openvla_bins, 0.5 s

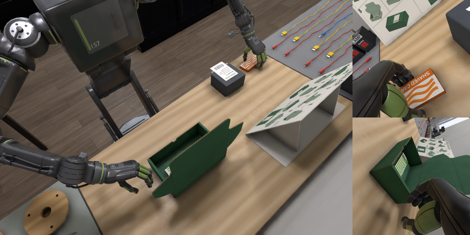R -117 224 717, 46 75 47, 77 -60 20, 30, tips 15 24 124, 21 69 125, 4 70 125, -13 70 121, -28 73 110. L 396 -287 1138, 10 60 79, -64 -57 51, 64, tips 15 -5 124, 21 -84 125, 4 -85 125, -13 -84 121, -27 -81 111. Base. Camera 807, -10 -58 -81

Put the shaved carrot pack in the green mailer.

127 128 128 128 128 128 79 128 128 128 128 128 128 128 128 128 128 128 128 128 128 128 128 129 129 128 128 128 102 128 129 128 128 131 128 128 131 128 128 134 128 128 131 128 128 128 128
